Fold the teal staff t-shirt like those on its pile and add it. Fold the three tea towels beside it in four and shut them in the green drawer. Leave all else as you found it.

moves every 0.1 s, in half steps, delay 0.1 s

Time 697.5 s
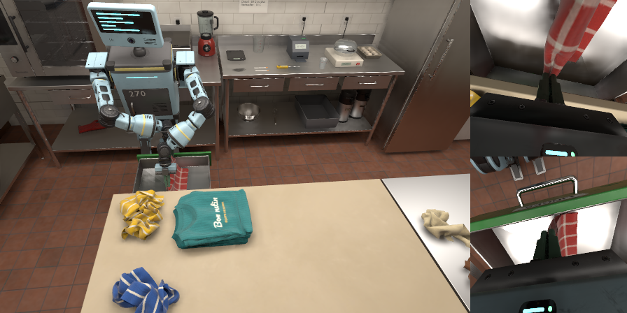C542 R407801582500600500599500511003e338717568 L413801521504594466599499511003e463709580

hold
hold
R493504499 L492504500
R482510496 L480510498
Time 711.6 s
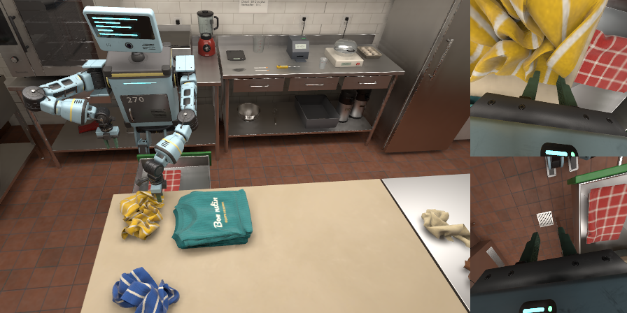C542 R329770566500600500599500512037e259687558 L409795494500600499493501600034e443715559

L501508501
hold
hold
L500506500503500500497
L501508499503500500495
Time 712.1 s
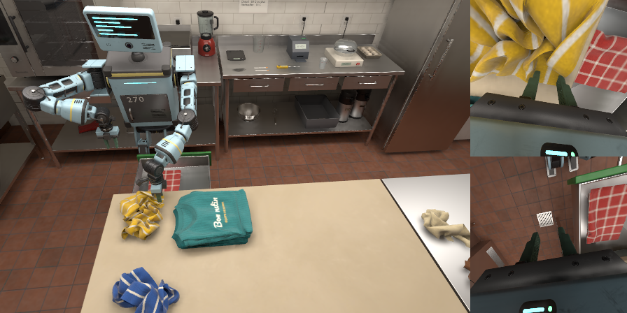C542 R329770566500600500599500512037e259687558 L409796494500600499493501600034e443715559

L501508499503500500490
L501506499503500500497
L501508499
L501508496500500500497
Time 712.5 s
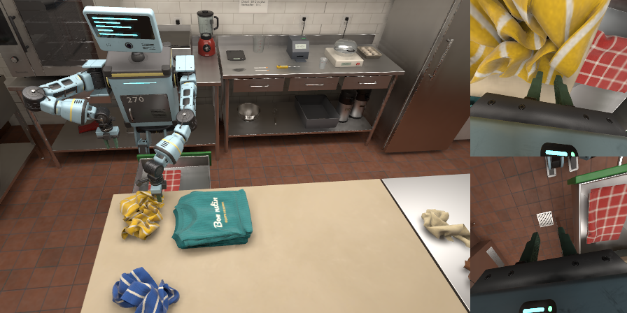C542 R329770566500600500599500512037e259687558 L409796493500600499493501600025e441716559

hold
L501506499501500499497
L500506500503500500496
L501508501503500500496
